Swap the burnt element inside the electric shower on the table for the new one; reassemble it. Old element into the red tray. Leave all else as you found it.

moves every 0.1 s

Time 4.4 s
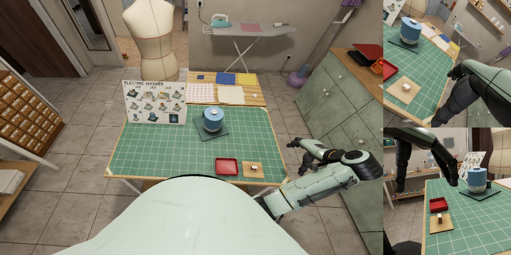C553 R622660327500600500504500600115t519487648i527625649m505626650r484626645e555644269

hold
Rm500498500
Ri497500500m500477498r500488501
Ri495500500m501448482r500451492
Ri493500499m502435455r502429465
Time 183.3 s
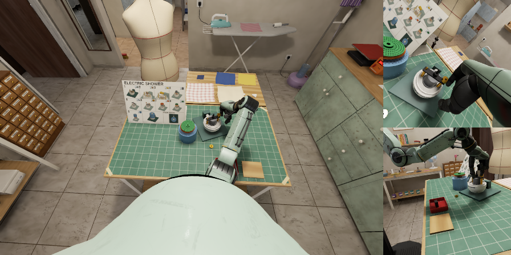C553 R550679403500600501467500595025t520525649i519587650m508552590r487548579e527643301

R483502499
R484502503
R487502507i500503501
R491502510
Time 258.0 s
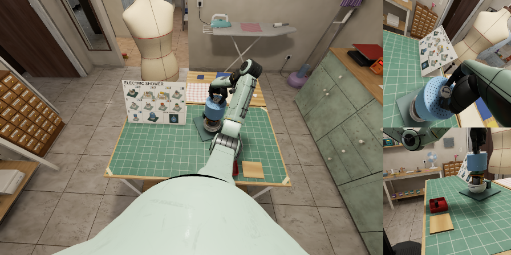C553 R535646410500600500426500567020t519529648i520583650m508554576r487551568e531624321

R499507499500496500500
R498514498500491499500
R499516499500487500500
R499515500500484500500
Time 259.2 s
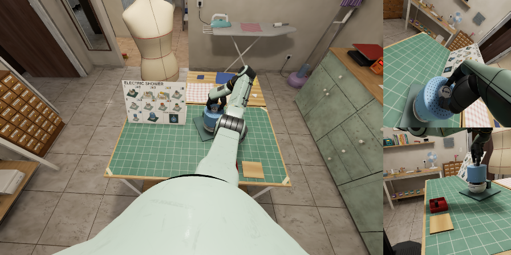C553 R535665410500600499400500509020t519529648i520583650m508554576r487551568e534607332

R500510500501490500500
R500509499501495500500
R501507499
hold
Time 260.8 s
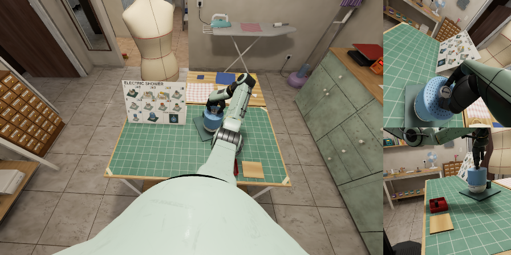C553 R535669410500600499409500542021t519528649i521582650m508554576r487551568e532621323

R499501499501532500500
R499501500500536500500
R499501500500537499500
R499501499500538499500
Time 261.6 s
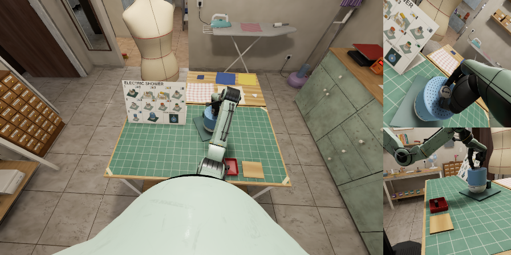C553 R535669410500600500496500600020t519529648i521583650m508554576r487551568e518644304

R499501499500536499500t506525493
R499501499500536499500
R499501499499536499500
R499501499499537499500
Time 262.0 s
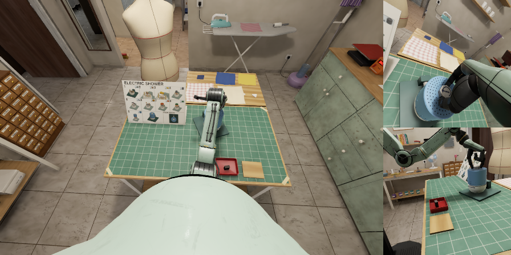C553 R535669410500600500549500587020t521530648i521584650m508554576r487551568e511645303

R499501500499538499500
R499501499499539499500
R499501499499540499500
R499501500499540500500
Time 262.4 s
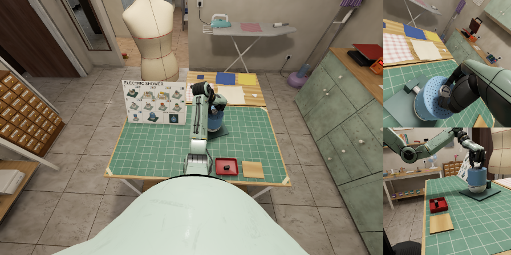C553 R535670410500600501589500545020t522530648i521584650m508554576r487551568e505640311

R499501500499539500500
R499500499499537499500
R499500499499536499500
R499500499499533500500t502524494
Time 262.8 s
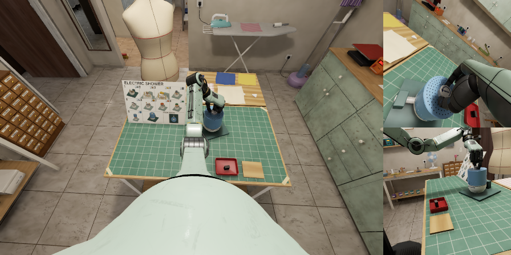C553 R535670410500600501599500489020t522529648i521584650m508554576r487551568e502628324

R499500499499528500500
R499500500500525500500
R499500499500519500500
R499500499499509501500
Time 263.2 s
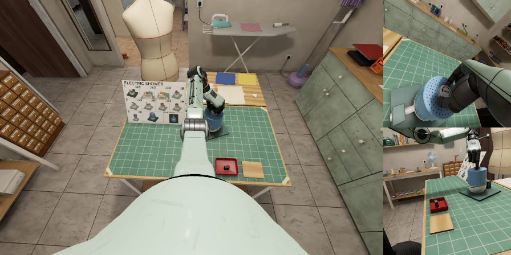C553 R535670410501600501588499452020t523529649i521584650m508554576r487551568e503614335

hold
R499500499500500500500
Rt500524493
hold
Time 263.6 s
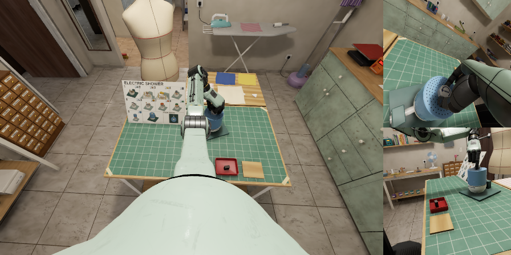C553 R535670410500600500587500450020t523529649i521584650m508554576r487551568e503612335

R500500500t500513497i501486497
R501500501500499500500t500501500i500499500
R501499501500498500500t500499500i500501500
R501497501500498500500
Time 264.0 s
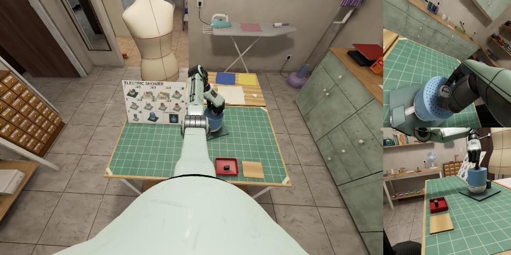C553 R535670410500600500587500451022t522528649i521585650m508554576r487551568e503612336

R501497501500494500500t500499500i500501500
R501498501500484500500
R500499500500476500500t500496500i500504500
R499500499500473500500t499494500i500505500m500499506r500498505
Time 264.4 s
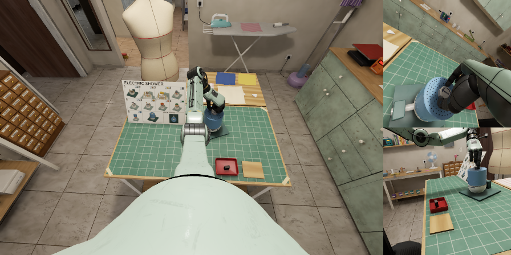C553 R535669411500600500596500472025t523526649i521587650m508554576r487551568e503621330

R499500499500469500500t498495500i499503500m500498509r500499506
R500501500500465500500t498498500m500499510r500499506
R501501500500462500500t498500500m500500507r500499507
R501501499501461500500m500501505
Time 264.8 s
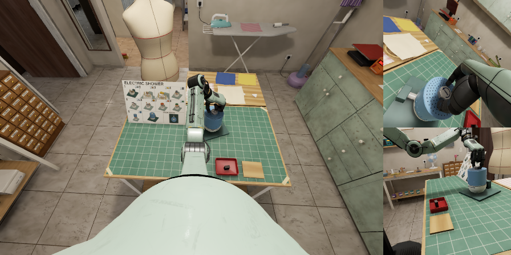C553 R535669411500600499597500524030t521522649i520590650m508552586r487550575e504635317

R500500499501461500500r500499505
R500500500500461501500
R500500500500461501500
R500501500501462501500
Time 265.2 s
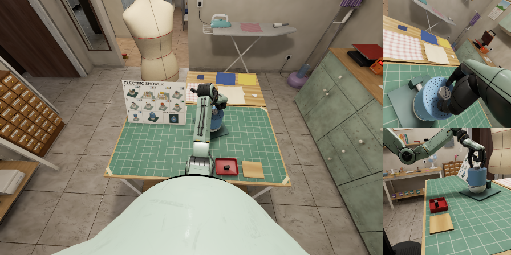C553 R535669410501600499566500575030t520522649i520590650m508553589r487548580e508643306

R500501500501463501500
R501500500500464501500
R501500501500464502500
R500500501500464502500
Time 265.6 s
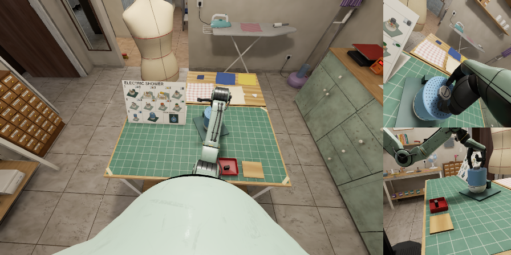C553 R535669410501600499515500599030t520522649i520590650m508553589r487549580e515644303

R500500500500464502500
R500500500500463502500
R500499500500463501500
R500500500500463501500
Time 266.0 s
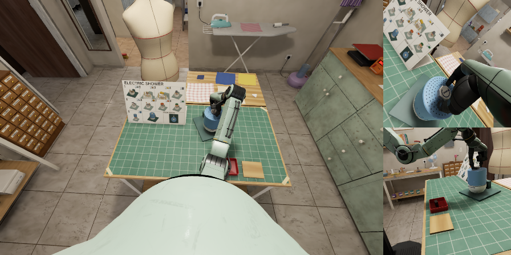C553 R535669410502600500460501592030t520522649i520590650m508553589r487549580e523639308

R501500500499463502500
R500499501499463502500
R500499500499465501500
R500499500499468501500
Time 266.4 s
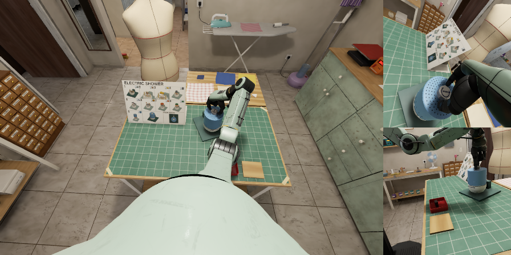C553 R535669410501600500417501556030t520522649i520590650m508553589r487549580e530627319

R500499500499471501500
R500498500500476501500
R500499500500484500500
R500499499500490500500
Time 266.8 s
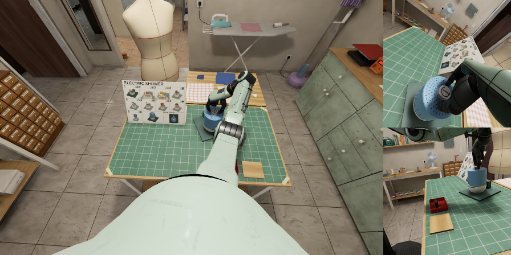C553 R535669410500600500403500523030t520522649i520590650m508553589r487549580e534613329

R500499499500492500500
R500500500499492500500
R500500500499492500500
R500499500500492500500
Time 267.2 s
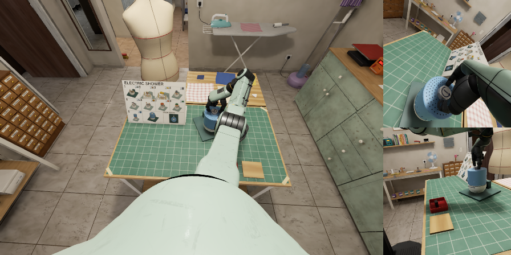C553 R535669410500600500401500510030t520522649i520590650m508553589r487549580e535605333

R500499500500492500500
R500499501500492500500
R500500500500492500500
R500499499500495500500
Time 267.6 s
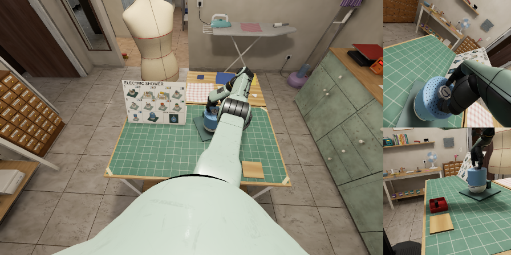C553 R535669410500600500400500497030t520522649i520590650m508553589r487549580e536592339

hold
hold
hold
R499502500t500502500i500498500
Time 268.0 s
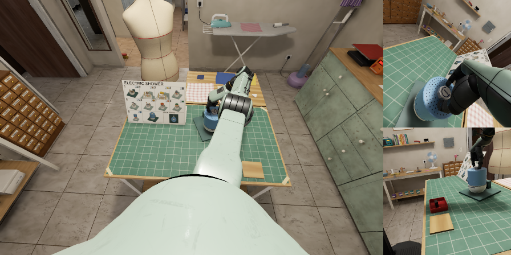C553 R535669410500600500400500496030t520522649i520590650m508553589r487549580e536590339

R499504500t500505500i500494500
R500503501500501500500t499506500e499504498
Ri500494500e499512496
R500500500500501500500t499500500i500494500e499511495
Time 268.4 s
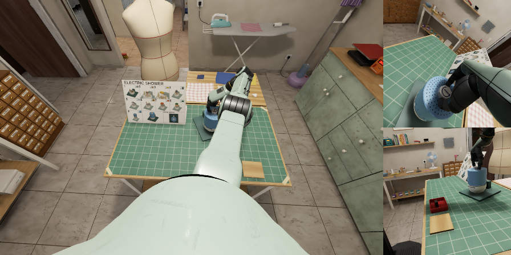C553 R535669411500600500400500497023t519526649i520585651m508553589r487549580e536591339

R500501500t500504499i500495499e499507495
R500501500500501500500t501514497i502486497m500500498r500500497e499506496
R501501500500502500500t502524494i503478493m500500496r500500496e499509495
R501501500500506499500t502526493i504475492
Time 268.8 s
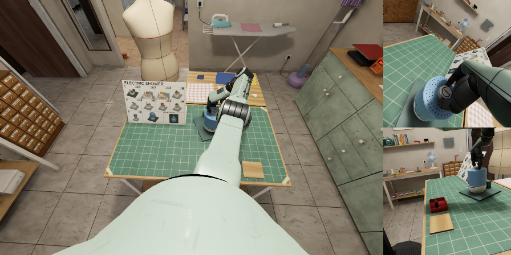C553 R535670410500600500400500500021t519528648i520583650m508553586r487549577e536596337

R501501500500510499500t502526493i504474492m500500496r500500496
R501500500500511500500t503526493m500500496
R501500501500511500500r500500497
R501500501500512500500m500500496r500501497
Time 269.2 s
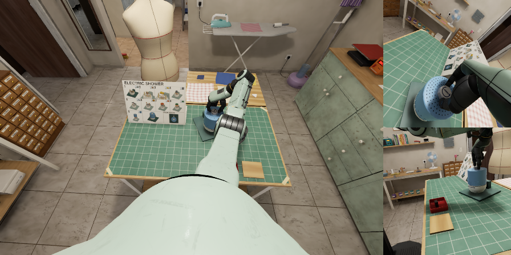C553 R535670410500600500401500517020t519528648i520583650m509553582r487549573e535608332

R500500500500512500500
R500500500500512499500m500500496r500501497
R500500500500518499500
R501501500501525500500m500500497r500501497
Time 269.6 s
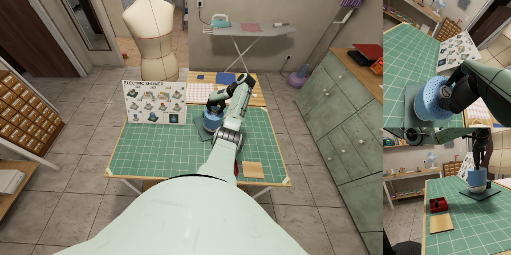C553 R535670410500600500409500541020t519528648i520583650m509553578r487550570e533619325

R501501500501529500500
R500501500500533500500m500501498r500501498
R500501500500536500500
R500501500500537499500
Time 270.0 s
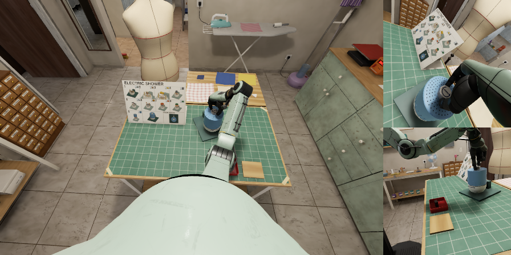C553 R535670410500600500442500581021t519528648i520583650m509554576r487551568e527634313

R500501500500537499500
R500501500500537500500
R500501500500536500500
R500501500500536499500
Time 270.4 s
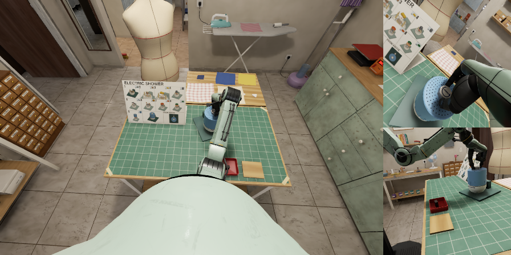C553 R535670410500600500495500600021t519528648i520583650m509554576r487551568e519643304

R500501500500536499500
R500501500500535499500
R500501501499535499500
R500501501499536500500
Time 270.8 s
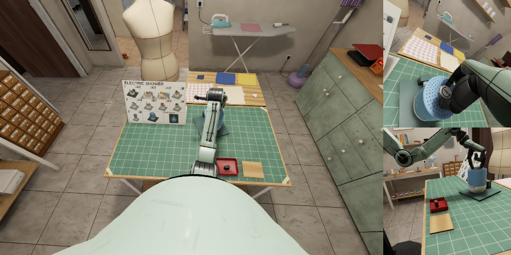C553 R535670410500600500548500588021t519528648i520583650m509554576r487551568e512645303

R500501501500536500500
R499501500500536499500
R499501501499537499500
R500501501499539500500t505526493i504475493r500501500
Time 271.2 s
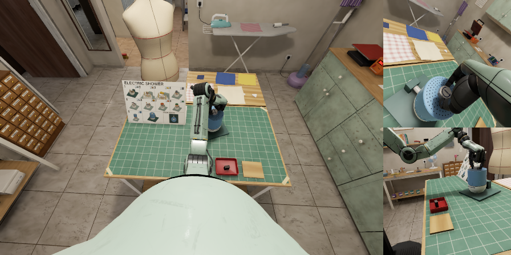C553 R535670410500600501588500548021t518528648i520582650m509554576r487551568e506641309

R500500501499540500500
R500500501499539500500
R499500501499536499500
R500500501499534500500
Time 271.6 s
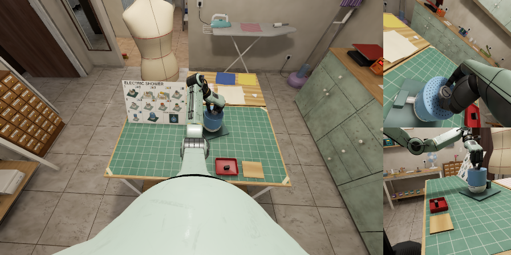C553 R535670410501600501600500492021t518528648i520583650m509554576r487552567e503630322

R500500501499530500500
R500500501499526500500
R500500501499524501500
R500500501499518501500
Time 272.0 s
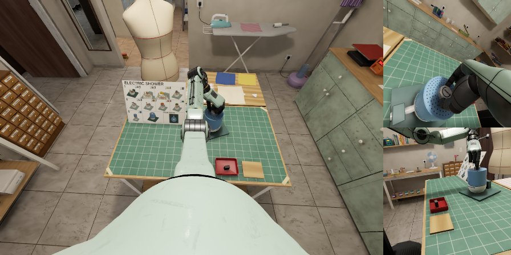C553 R535670410501600500589500454021t518528648i520583650m509554576r487552567e503616334

hold
hold
R500500500500500501500t507525493i504476493
Rt503512498i501488498
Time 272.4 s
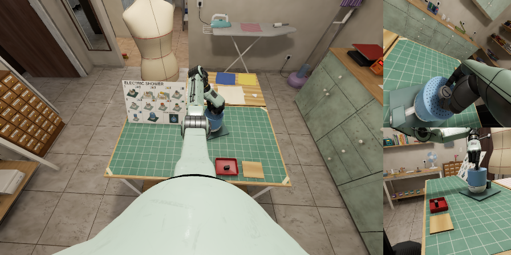C553 R535670410501600500587500451021t519528648i520583650m509554576r487552567e504612336

R499499501500499500500t499500500i499500500
R499498501499498500500t499499500i500501500
R499497501499496501500
R499497500500488501500t500499500i500500499
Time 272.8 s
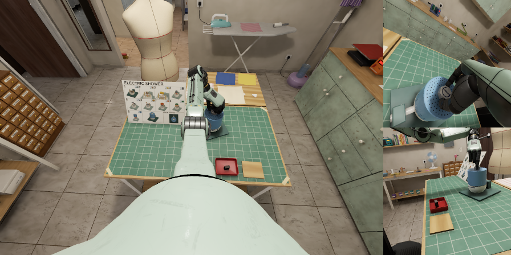C553 R535669411500600500590500456024t518527649i520586650m509554576r487552567e503613335

R500499499500479500500t500498500
R499501499500475500500t500495500i500504500m500500501r500499501
R499501500500471500500t501495500i500505500m500499506r500498506
R500501500500467500500t501497500i500505500m500499507
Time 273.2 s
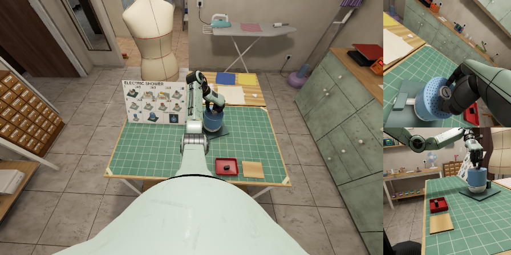C553 R535669411500600500600500496030t518522649i520590650m509553579r487550571e502627325

R500501499500465500500t501499500i500502500m499500507r500499506
R500501499500463500500t501500500m499500507r500499506
R500501499500462500500i500499500m500500506r500499506
R501500499500462500500m500499505
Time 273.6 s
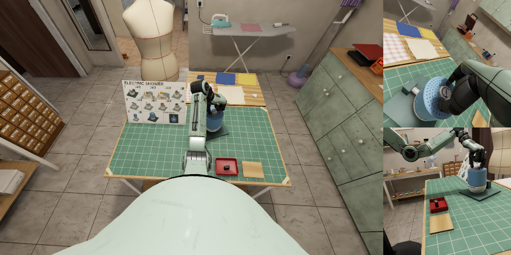C553 R535669410501600499586500552031t519522649i520591650m508553587r487549578e505639312

R500501500500462501500m500500502
R500501500500464501500m500500502
R501501500501464501500m500500501
R501500500501464501500
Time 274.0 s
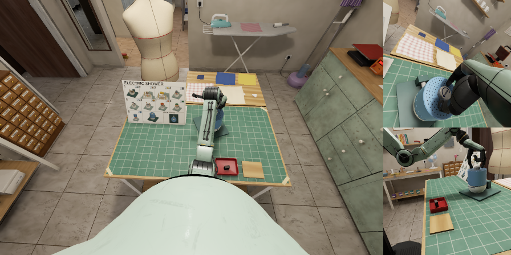C553 R535669410501600500544500590030t519522649i520590650m508552589r487549579e510645304

R500500500500465501500
R500501500500465502500
R500501501500464502500
R501500501500464501500
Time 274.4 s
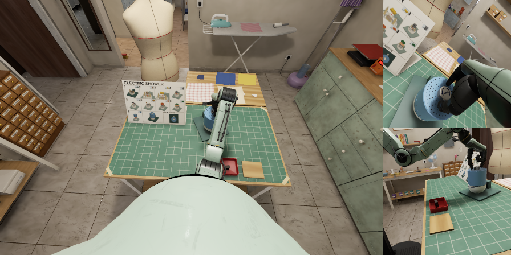C553 R535669411502600500491500600030t519522649i520590650m508552590r487549579e517644304

R501500500499464501500
R500500500499464502500
R500500500499463502500
R500500500499462502500
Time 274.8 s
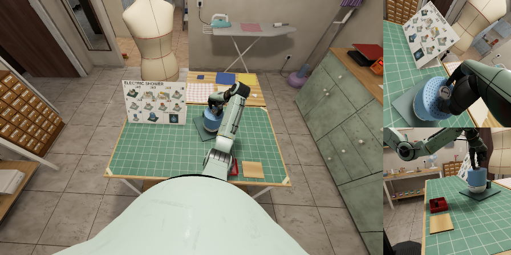C553 R535669411501600500439501579030t519522649i520590650m508552590r487549579e526636311

R500499500499462501500
R500499499499466501500
R500499499499470501500
R500499499499473501500
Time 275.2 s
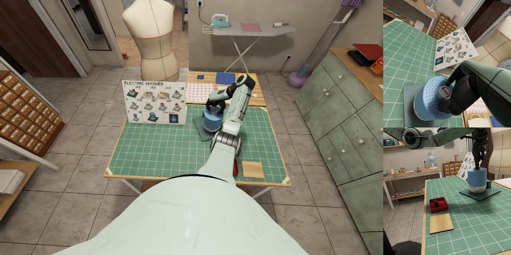C553 R535669410501600500408501539030t519522649i520590650m508552590r487549579e532622323

R500499500499479501500
R500499500500485500500
R500499500500488500500
R500499500499488500500
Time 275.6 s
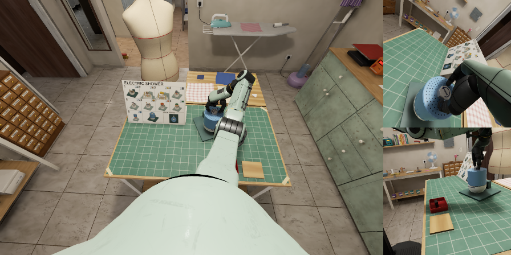C553 R535669410500600500401500516030t519522649i520590650m508552590r487549579e534611330

R500499500500488500500
R500500500500488500500
R500500500500490500500
R500499500500494500500
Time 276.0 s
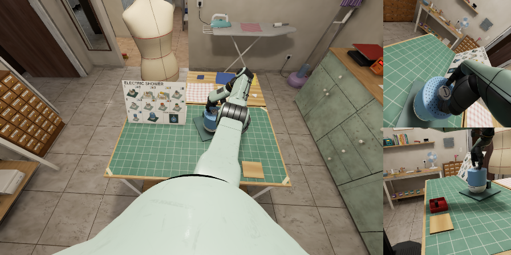C553 R535669410500600500400500499030t519522649i520590650m508552590r487549579e535598336

hold
hold
R500501500500501500500t500501500i500499500
R500502499500502500500t500504500i500496500
